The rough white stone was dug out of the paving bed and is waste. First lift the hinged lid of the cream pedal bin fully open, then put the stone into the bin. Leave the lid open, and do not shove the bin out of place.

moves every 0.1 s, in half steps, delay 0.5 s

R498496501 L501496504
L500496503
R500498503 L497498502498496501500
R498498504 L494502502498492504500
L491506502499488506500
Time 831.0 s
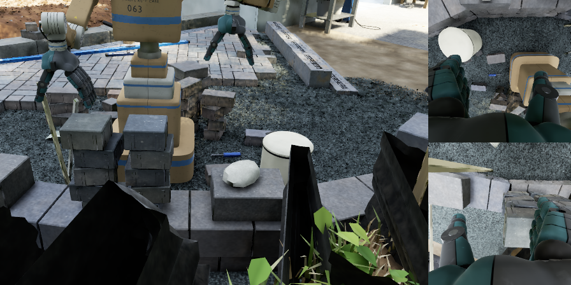C528 R367636573500600501600500505156t500404681i543593684m514593684r486593684l457593684e352596649 L521612652500600501400500495156t500597680i543407683m514407683r486407683l457407683e567559719

L489510498499482508500
L485516497498478511500
L482520496498472514500
L478522494497466515500
L474524492499462518500
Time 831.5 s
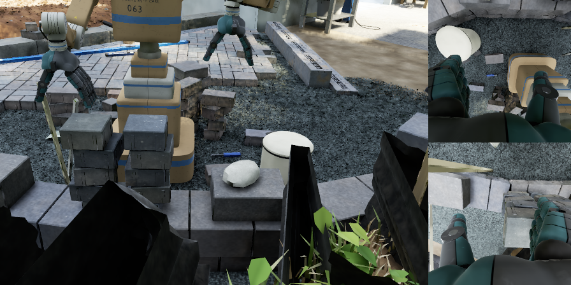C528 R367636573499600501600501505156t500404681i543593684m514593684r486593684l457593684e352596649 L520613652498600500400498491156t500597680i543407683m514407683r486407683l457407683e567559719

L473526491499458521500
L473528491500452523500
L472528489502448526500
L472530486503444528500
L473532485507438530500
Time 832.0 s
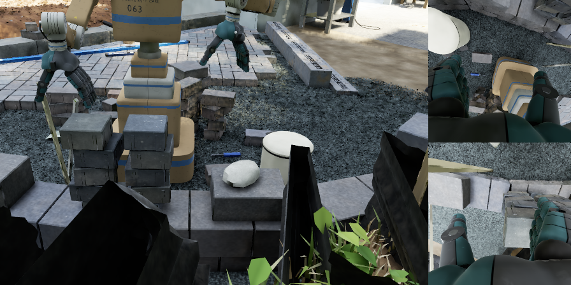C528 R367636573499600501600501505156t500404681i543593684m514593684r486593684l457593684e352596649 L515619650486599497407486466156t500597680i543407683m514407683r486407683l457407683e567564721

L476532485510434533500
L479530486511432534500
L483530485512430536500
L488530484515426536500
L495532484517422539500
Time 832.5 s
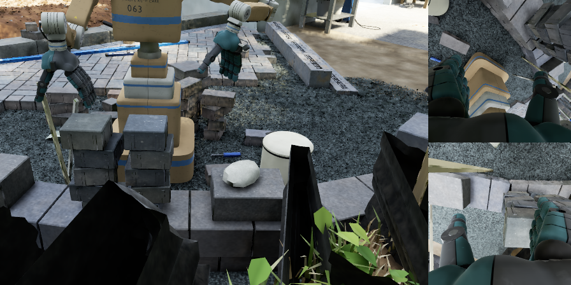C528 R367636573499600501600500505156t500404681i543593684m514593684r486593684l457593684e352596649 L507628645467594488439469427156t500597680i543407683m514407683r486407683l457407683e565570727

L502532486520422543500
L509532488520422545500
L517532489521422547500
L525532493522420549500
L534534499522420549500
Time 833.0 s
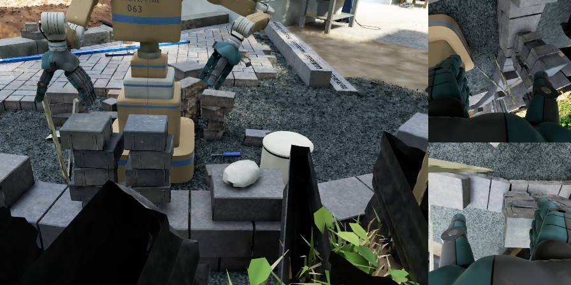C528 R367636573500600501600500505156t500404681i543593684m514593684r486593684l457593684e352596649 L502638640449580469519475405156t500597680i543407683m514407683r486407683l457407683e562580739

L541534504520420550500
L548534511519422551500
L555534516517422552500
L561536524516424553500
L564534532512426552500
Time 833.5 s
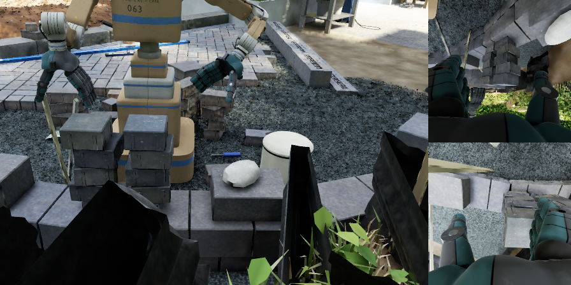C528 R367636573500600501600500505156t500404681i543593684m514593684r486593684l457593684e352596649 L508648637449566444582517445156t500597680i543407683m514407683r486407683l457407683e556586753

L567534539510428550500
L571532547506430548500
L573530553504432545500
L570528560501436544500
L570526565497438542500
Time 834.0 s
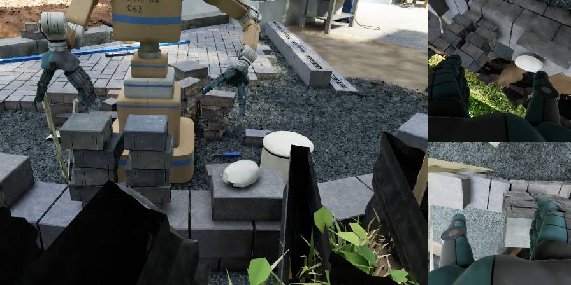C528 R367636573500600501600500505156t500404681i543593684m514593684r486593684l457593684e352595649 L522657640465556425580560508156t500597680i543407683m514407683r486407683l457407683e550588765

L569524568496442538500
L564520572494444535500
L560516572490448530500
L556512573489454526500
L550508570488458524500
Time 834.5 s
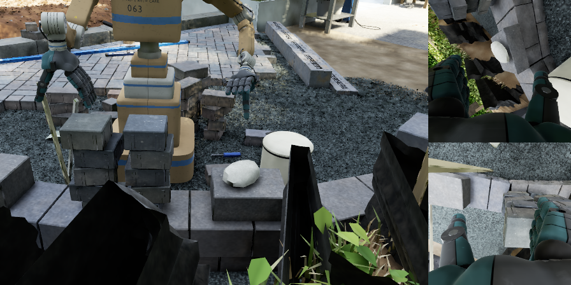C528 R367636573500600501600500505156t500404681i543593684m514593684r486593684l457593684e352595649 L543667655497550414521585549156t500597680i543407683m514407683r486407683l457407683e541588781

L545508566490462523500
L539506561491466517500
L531502554491470514500
L526502551491474512500
L521500541492478509500
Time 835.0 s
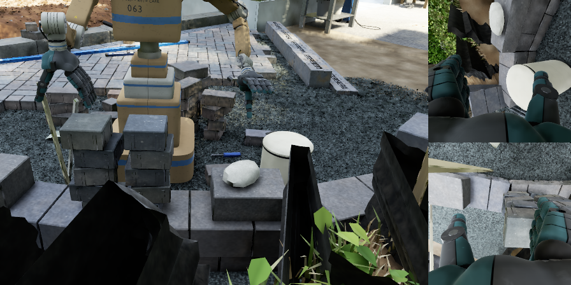C528 R367636573499600501600500505156t500404681i543593684m514593684r486593684l457593684e352595649 L560671674524547415473587541156t500597680i543407683m514407683r486407683l457407683e534585791

L517498532495484506500
L510496523496490505500
L505498514497494502500
L503498508
hold
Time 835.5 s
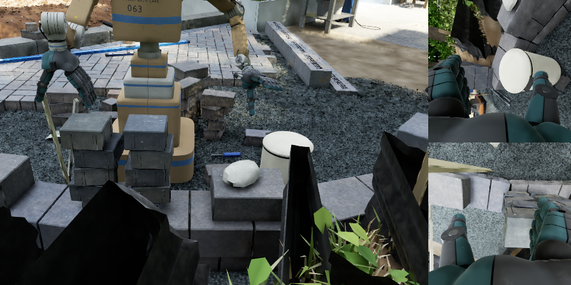C528 R367636573499600501600501505156t500404681i543593684m514593684r486593684l457593684e352595649 L568672687538545419453585525156t500597680i543407683m514407683r486407683l457407683e530583796

L498496501
hold
hold
hold
L500496503
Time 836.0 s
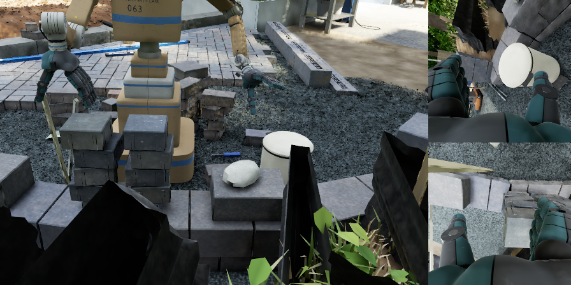C528 R367636573499600501600501505156t500404681i543593684m514593684r486593684l457593684e352595649 L571672691542544421448584519156t500597680i543407683m514407683r486407683l457407683e528583798

L498494504
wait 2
L500496500
hold
R505496504496498498500 L500498503500496500500
R517490509489496496500 L499502506496488498500
R531486517482494493500 L502506509492480496500
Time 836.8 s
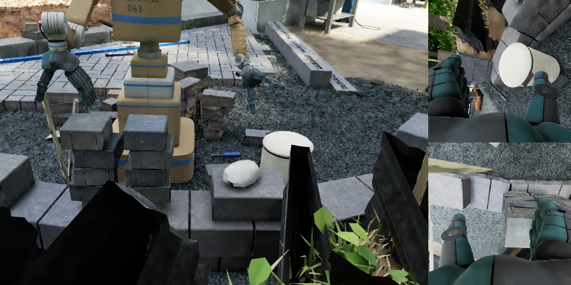C528 R367636573499600501600501505156t500404681i543593684m514593684r486593684l457593684e352595649 L570672691542544421449584519156t500597680i543407683m514407683r486407683l457407683e528582798

R545482526476492491500 L506510511491474494500
R556482538470490487500 L506512511491468492500
R564482552468490487500 L506512511491464492500
R561490564470492487500 L504512512491464492500
R559504578478492487500 L504512509492464493500
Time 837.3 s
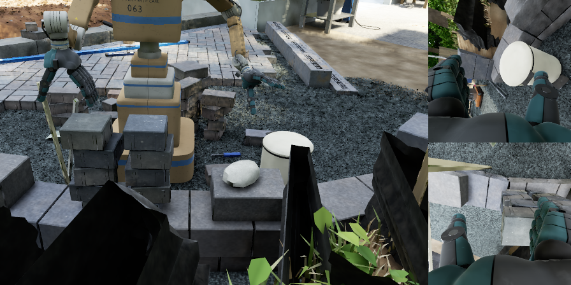C528 R371635574502600493600498508156t500404681i543593684m514593684r486593684l457593684e352600653 L571673692549541423448585512156t500597680i543407683m514407683r486407683l457407683e524586798

R553524583488492487500 L503510508492464493500
R549546571499488488500 L503508508494466495500
R543558553507486490500 L503508508494468495500
R532552536510488493500 L502504503495474496500
R523536523509490496500 L501502502498482497500
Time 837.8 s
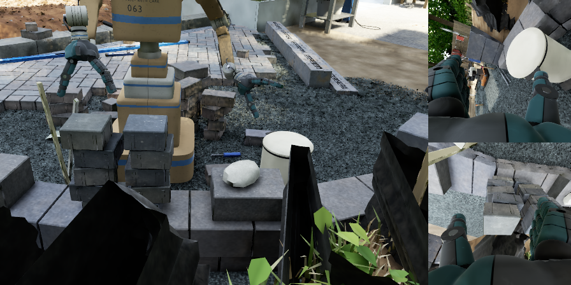C528 R386632586513594469598492516156t500404681i543593684m514593684r486593684l457593684e357615668 L573676695572532438454588491156t500597680i543407683m514407683r486407683l457407683e511599796

R511514512
hold
R497498502502500499500
hold
hold
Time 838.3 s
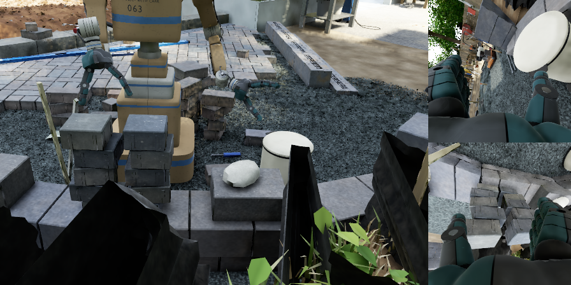C528 R398645601525593472595483526156t500404681i543593684m514593684r486593684l457593684e369626688 L574679696588525460463589474156t500597680i543407683m514407683r486407683l457407683e501612786

hold
hold
R498494501
hold
R498494501
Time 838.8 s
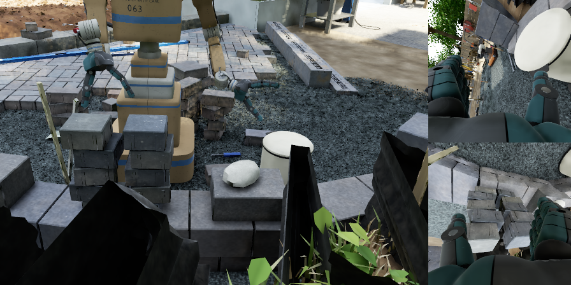C528 R399645602525593473595482527156t500404681i543593684m514593684r486593684l457593684e369626688 L575679696588525460463589474156t500597680i543407683m514407683r486407683l457407683e500613786

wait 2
R498498501
R498506501e502506499 L498504501e500508497
R500520503e502522499 L498518504e500520497
R498538504e502538499 L498534504e502534496
R498548501e500546500 L500546503e501542492
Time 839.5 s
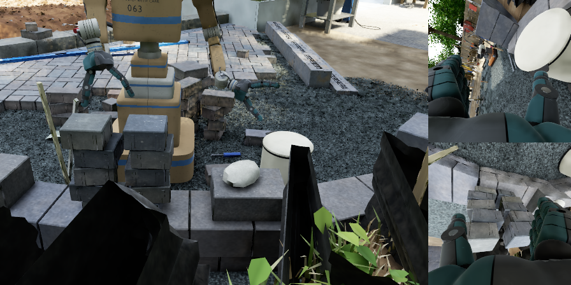C528 R399645602525593473595482527156t500404681i543593684m514593684r486593684l457593684e369626688 L575679696588525460463589474156t500597680i543407683m514407683r486407683l457407683e500613786

R498552501500500500500e500548500 L498550501e502544489
R498546501e502546499 L498544501e501542492
R498538501e500544497 L498538501e502538493
R498532501e500542493 L498534501e504536495
R498534501e500544493 L500536500e504536495
R498534501e500544493 L499534498e504536495
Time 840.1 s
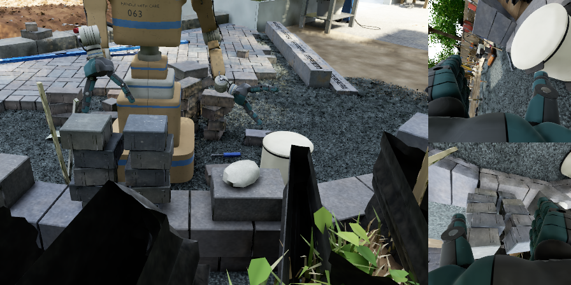C528 R398654602525593474595482527156t500404681i543593684m514593684r486593684l457593684e369636689 L575688697588525460463589474156t500597680i543407683m514407683r486407683l457407683e500621785

R498526501e499542488 L499526498e506534498
R500508500e500526487 L499508498e506520501
R500496500 L500498500
hold
R498500501500500500500
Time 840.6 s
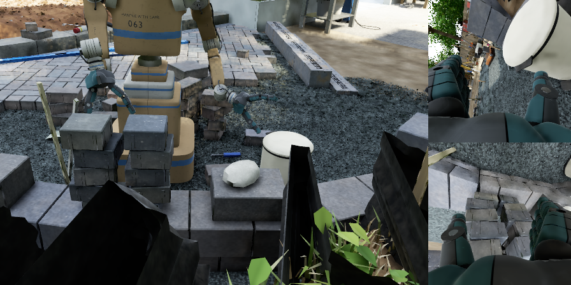C528 R398664602525593474595482527156t500404681i543593684m514593684r486593684l457593684e369645688 L574699697588525460463589474156t500597680i543407683m514407683r486407683l457407683e501629784

hold
L500498500
L514502495500496500500
L532506489500490500500
L543506485500490500500
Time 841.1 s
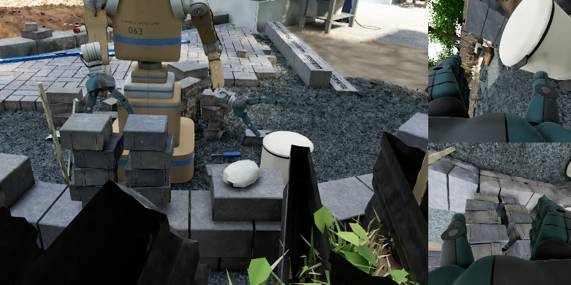C528 R398667602525593474595482527156t500404681i543593684m514593684r486593684l457593684e369651686 L575702696588525460463589474156t500597680i543407683m514407683r486407683l457407683e501633784

L543504485500494500500
L539500485500496500500
L533496487
L522482496
L511466502498500501500
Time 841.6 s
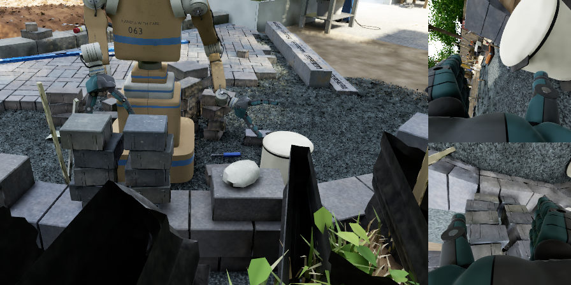C528 R398668602525593474595482527156t500404681i543593684m514593684r486593684l457593684e369651686 L578703695590525463464589473156t500597680i543407683m514407683r486407683l457407683e504634781

L505454504497500500500
L504452502
L504446499496498498500
L506442495494498499500
L512436489
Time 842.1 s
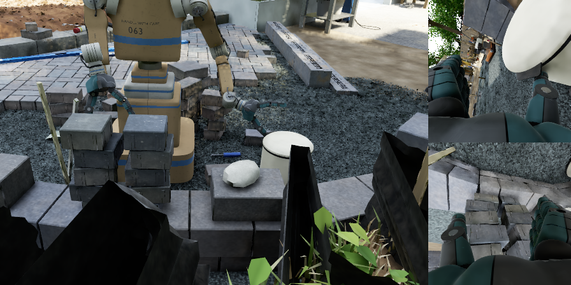C528 R399668602525593474595482527156t500404681i543593684m514593684r486593684l457593684e369651686 L588702692591525466464589471156t500597680i543407683m514407683r486407683l457407683e514633777

L514432482496498501500t500499501
L516428475494496499500
L519424473494496499500t500498501
L523422467496496501500
L526424465494494502500
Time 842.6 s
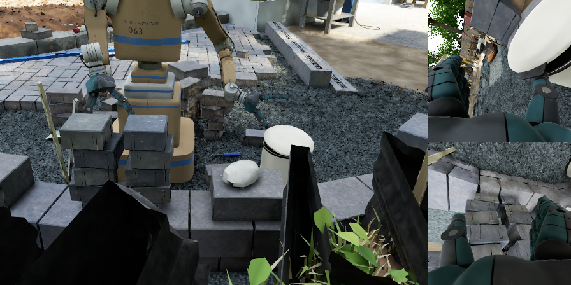C528 R398668602525593474595482527156t500404681i543593684m514593684r486593684l457593684e369651686 L590689691591525466464588468156t500597680i543407683m514407683r486407683l457407683e521625781

L528428461493494500500
L530428457494494499500
L532432453493494498500
L534436449493492498500
L534442446493492498500
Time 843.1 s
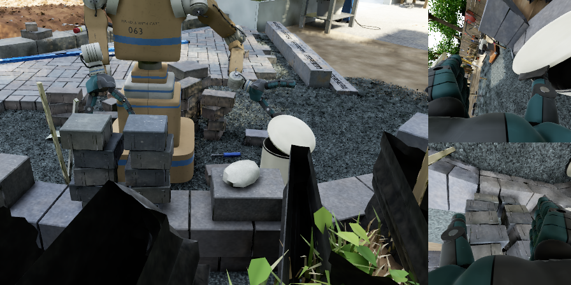C528 R399668602525593473595482527156t500404681i543593684m514593684r486593684l457593684e369651686 L595670684591525467463586464156t500596681i543407683m514407683r486407683l457407683e540612777

L536444442493492498500
L541450441493492498500t500499500
L541458441494494499500
L541466441493494500500
L540472444493496500500
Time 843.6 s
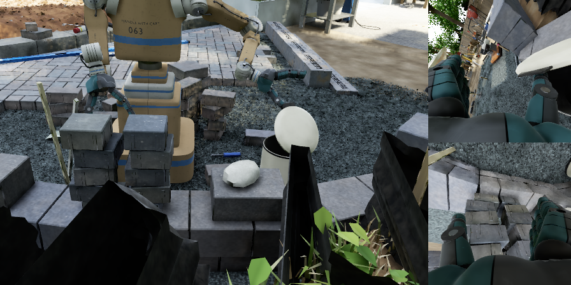C528 R399668602525593473595482527156t500404681i543593684m514593684r486593684l457593684e368651686 L603655673592525471464584458156t500596680i543407683m514407683r486407683l457407683e555600764

L536480452494498502500
L533486460497498502500
L527490467497498502500
L522492473
L519494478498500501500t500501500
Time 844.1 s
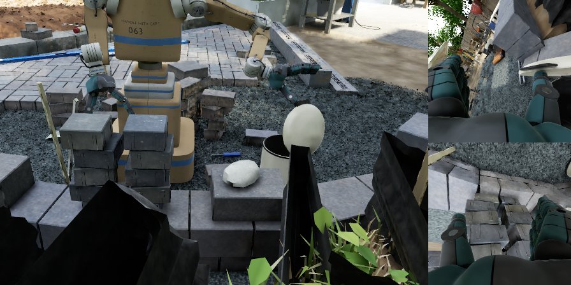C528 R398668602525593473595482527156t500404681i543593684m514593684r486593684l457593684e368651686 L615644655594523476467581451156t500596680i543407683m514407683r486407683l457407683e563595745

L517494482
L512494489498502501500
hold
L496494508
L488496517
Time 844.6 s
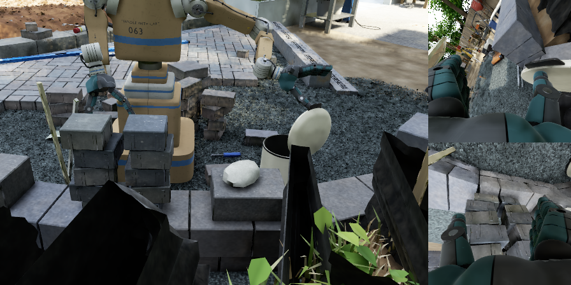C528 R398668602525593474595482527156t500404681i543593684m514593684r486593684l457593684e368651687 L623642645594525477467579448156t500595681i543407683m514407683r486407683l457407683e563598739

L481496527
L477494533
L484494525
L492496513
hold
